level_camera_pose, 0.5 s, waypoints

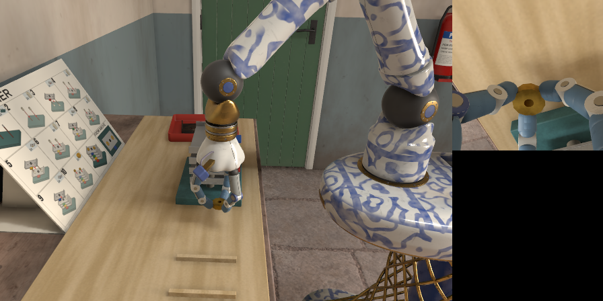R -5 419 600, -1 100 0, -62 -1 78, 23, tips 0 -19 146, 18 10 146, -17 10 146. Base. Camera 487, 1 45 89, 100 -2 0
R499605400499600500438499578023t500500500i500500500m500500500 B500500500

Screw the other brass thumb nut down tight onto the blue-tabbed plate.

R498591402499600500402499480008t500511495i484490492m514493493
